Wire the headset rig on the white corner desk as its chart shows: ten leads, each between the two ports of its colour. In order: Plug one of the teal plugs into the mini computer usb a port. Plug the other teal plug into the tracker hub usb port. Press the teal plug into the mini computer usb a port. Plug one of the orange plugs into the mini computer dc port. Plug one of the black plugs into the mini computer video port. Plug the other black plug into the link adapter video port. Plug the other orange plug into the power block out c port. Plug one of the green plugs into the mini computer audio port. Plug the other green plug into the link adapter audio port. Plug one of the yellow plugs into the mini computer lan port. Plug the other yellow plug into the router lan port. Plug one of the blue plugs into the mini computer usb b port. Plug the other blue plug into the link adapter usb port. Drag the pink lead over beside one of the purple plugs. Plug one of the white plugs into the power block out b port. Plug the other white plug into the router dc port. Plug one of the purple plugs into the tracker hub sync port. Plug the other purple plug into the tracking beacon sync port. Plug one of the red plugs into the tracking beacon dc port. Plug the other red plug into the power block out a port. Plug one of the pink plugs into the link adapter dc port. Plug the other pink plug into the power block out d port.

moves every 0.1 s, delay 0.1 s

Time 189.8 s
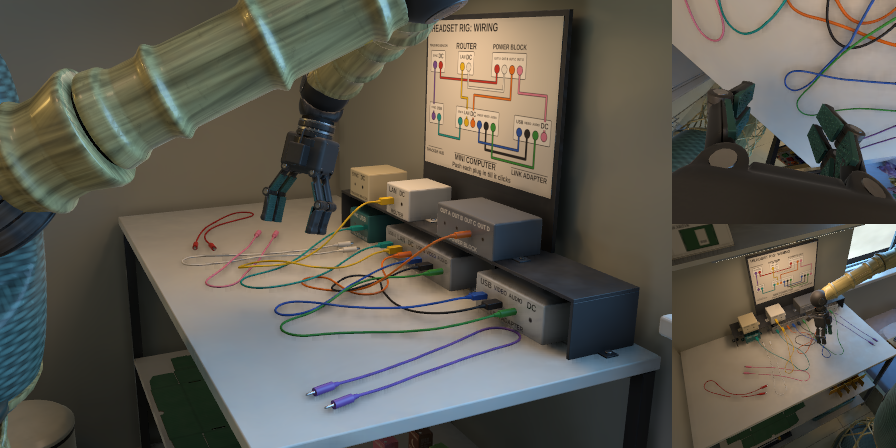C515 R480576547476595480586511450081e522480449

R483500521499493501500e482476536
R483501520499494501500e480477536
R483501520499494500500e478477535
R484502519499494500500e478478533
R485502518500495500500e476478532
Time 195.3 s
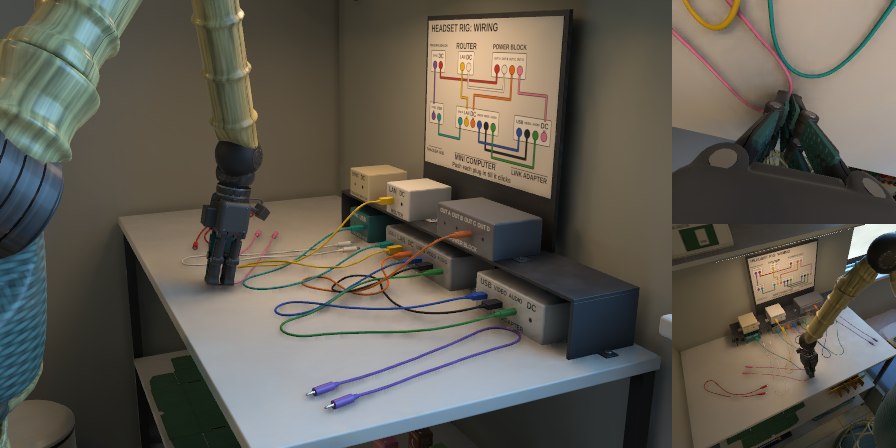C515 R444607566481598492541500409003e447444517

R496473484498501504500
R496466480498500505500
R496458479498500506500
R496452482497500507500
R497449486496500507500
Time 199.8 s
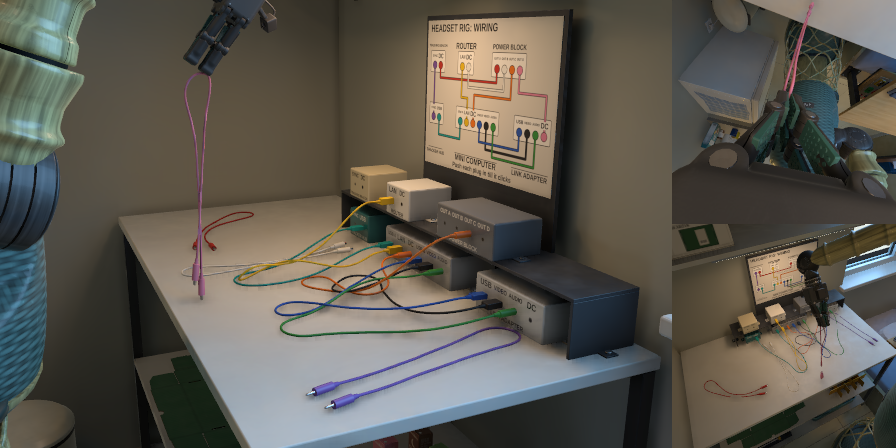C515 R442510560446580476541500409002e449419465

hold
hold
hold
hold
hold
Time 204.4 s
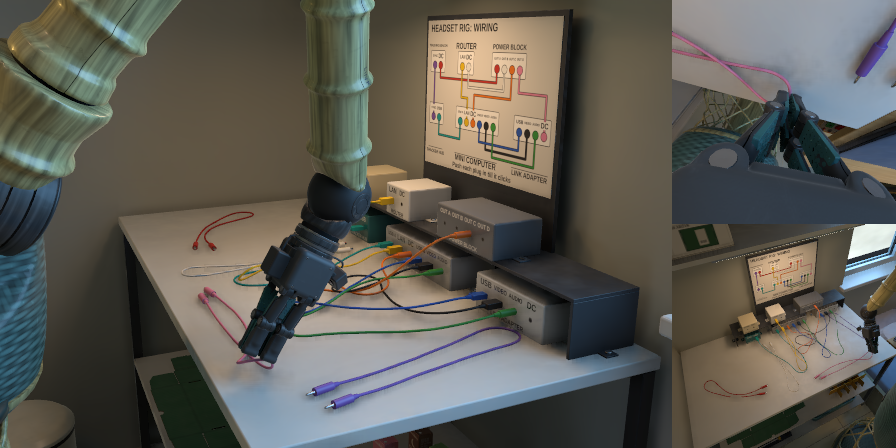C515 R474604472453586480540500408003e494442441

R502511495
hold
hold
hold
R500500500500500500511
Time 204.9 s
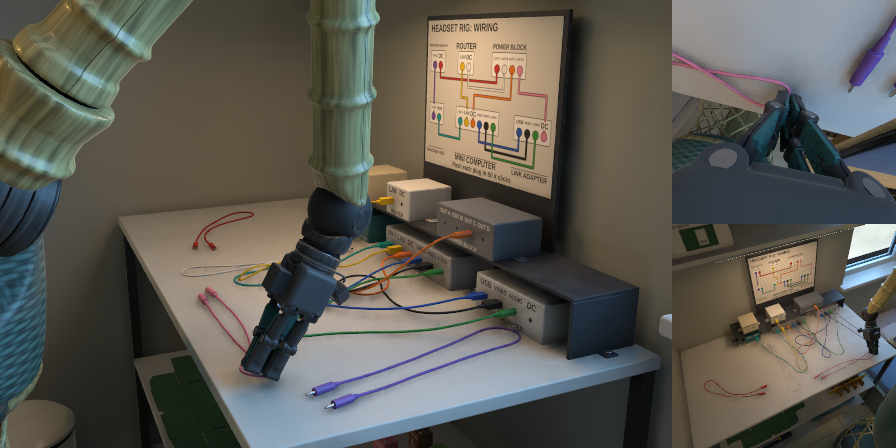C515 R475607471455587480540500408003e495444443

hold
hold
hold
R500498500
R500488500
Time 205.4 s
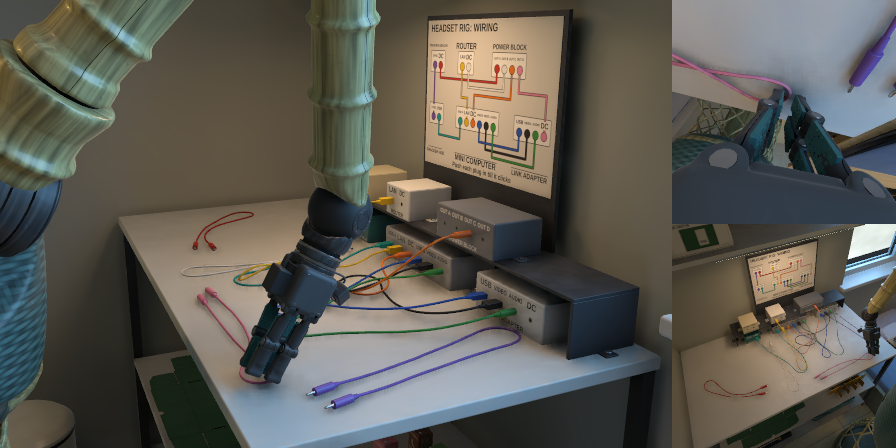C515 R475607471455587480540500408014e495443442

R499475500
R499464501
R499456502e468475471
R500451506
R502451512500499500500
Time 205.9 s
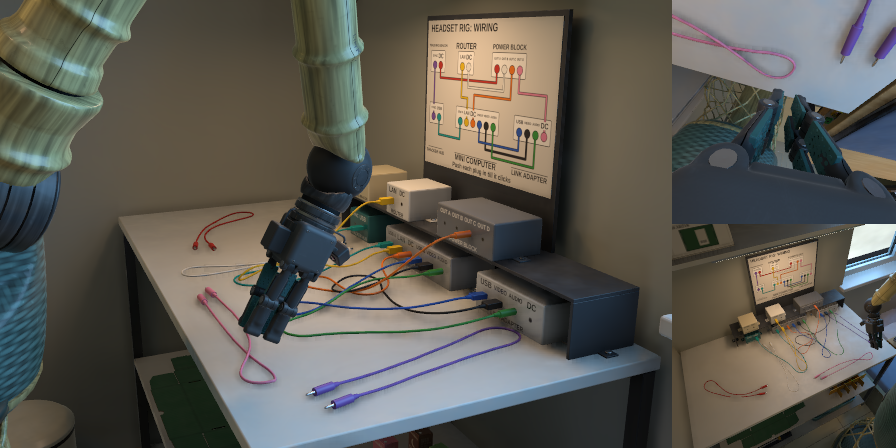C515 R475587472455587480540500408014e480431430

R505460528501499499500
R508472543501499499540
R510485551500499499540e502500525
R512493554501499498540
R511498555501499498540
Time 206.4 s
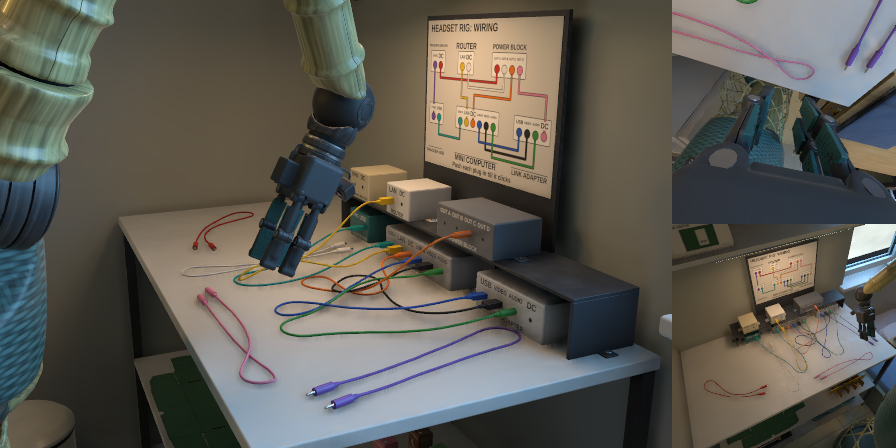C515 R479574493459589480542499409057e473427437

R511500556502499498523
R511501556502500498500
R512501556502500498500
R511500556502499498500e508511537
R511500556502499497500e507512536
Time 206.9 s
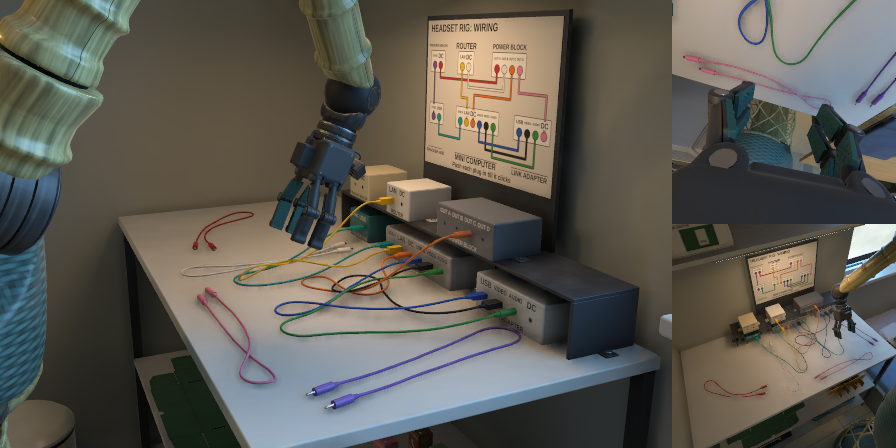C515 R485573523462591481544499410080e477432459

R511501556502499497500
R511501556502499498500
R511501556502499498500
R511501556502499497500
R511501555502499497500
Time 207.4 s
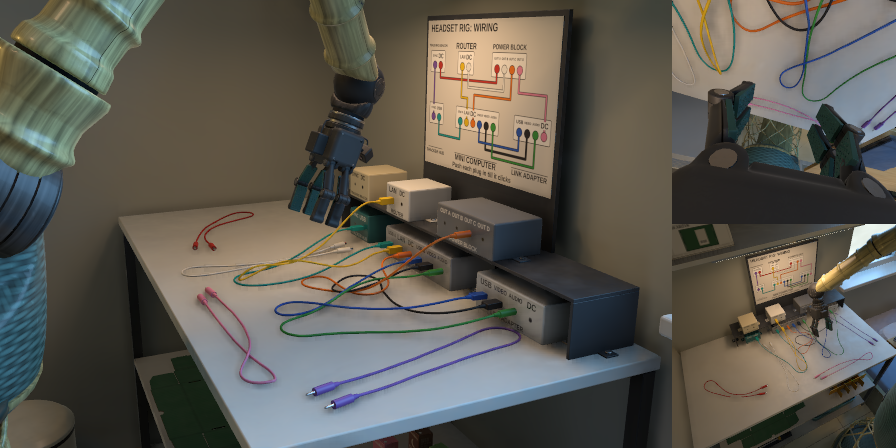C515 R491573552467593482546499411080e477439480

R511501555502499497500
R511501556502500497500
R511501556502500498500
R511501556502499497500e502524534
R511501555502499497500e501525534
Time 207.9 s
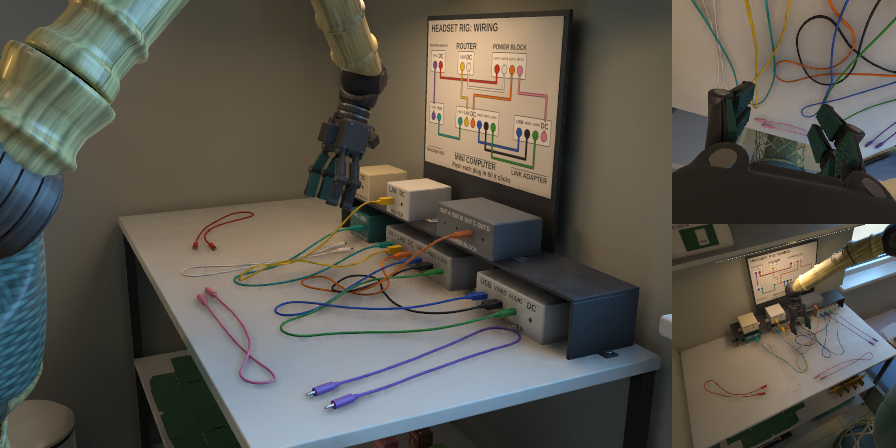C515 R497573582472595484547499412080e477449500

R511501555503499497500
R511502556503499497500
R510504556502499497500
R510507555502499498500
R510514549502499498500
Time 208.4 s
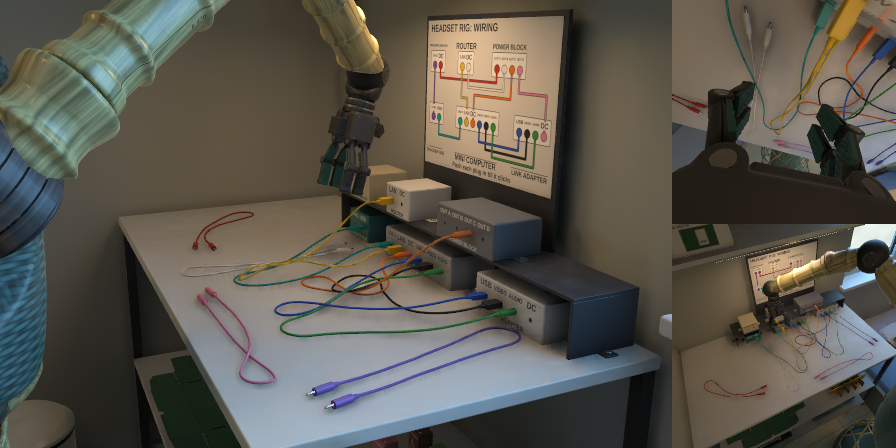C515 R502574611476596486549500413080e475466520

R508521540502499498500
R504524525
R502522511501500499500
R500514503
hold
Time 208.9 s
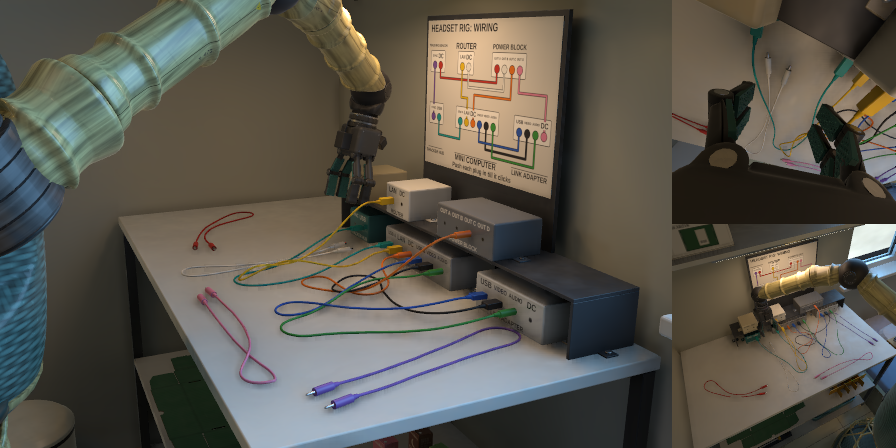C515 R505584623478597487550500413080e475479529

hold
hold
R495503497504502493460
R489505494507504486460
R485505492508505483460
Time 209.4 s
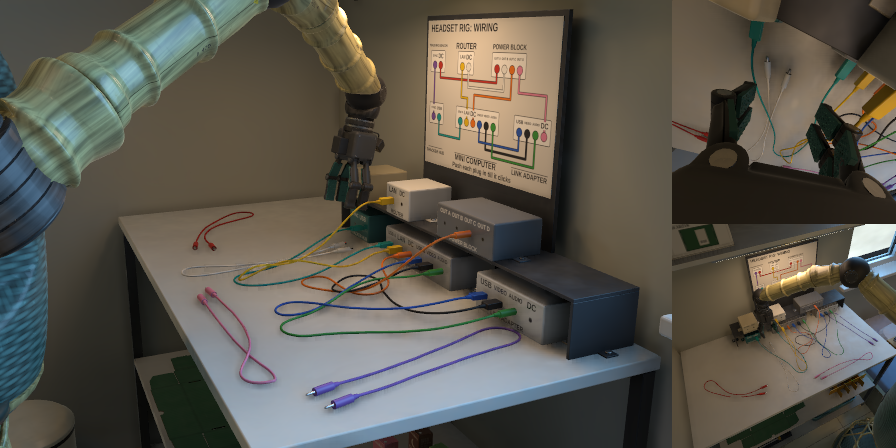C515 R503586622487599493547500412057e470471528

R486508493508505484466
R493517496505503490500
R498523498502501496500
R501528500e505513507
R500528500
